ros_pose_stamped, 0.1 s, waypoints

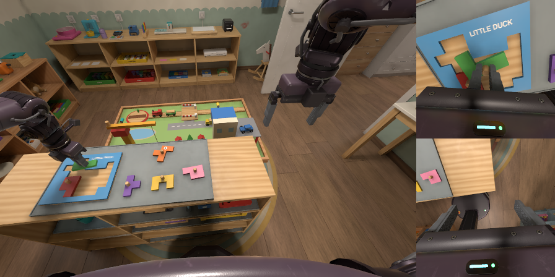R 425 -238 338, 0 0 -100, 0 -100 0, 110. L 481 487 85, 0 0 -100, -30 -95 0, 13. Base. Camera 122 -12 624, 65 -2 -76, -4 -100 -1
right_pose: {position: {x: 0.4248, y: -0.2384, z: 0.3382}, orientation: {x: -1.000, y: 0.000, z: 0.000, w: 0.001}}
right_gripper: {position: 0.1100}
left_pose: {position: {x: 0.4806, y: 0.4874, z: 0.0853}, orientation: {x: -0.989, y: 0.150, z: 0.002, w: 0.001}}
left_gripper: {position: 0.0133}
base: {forward: 0.0000, left: 0.0000, turn_left: 0.000}

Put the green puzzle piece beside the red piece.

right_pose: {position: {x: 0.4245, y: -0.2386, z: 0.3383}, orientation: {x: -1.000, y: 0.000, z: 0.000, w: 0.000}}
left_pose: {position: {x: 0.4729, y: 0.5057, z: 0.0616}, orientation: {x: -0.972, y: 0.237, z: 0.000, w: 0.002}}
left_gripper: {position: 0.0003}
base: {forward: 0.0005, left: 0.0003, turn_left: 0.000}
